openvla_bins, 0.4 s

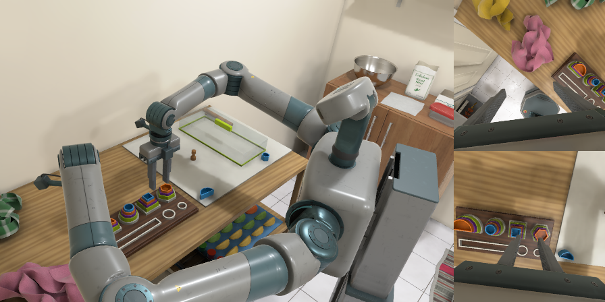R -225 104 1390, -11 81 58, 67 -37 64, 46. L -325 231 997, -10 81 58, -13 -59 80, 128. Base. Camera 1023, 11 -81 -58

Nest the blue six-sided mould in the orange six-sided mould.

186 101 167 127 133 131 91 128 128 128 128 128 128 255 128 128 128
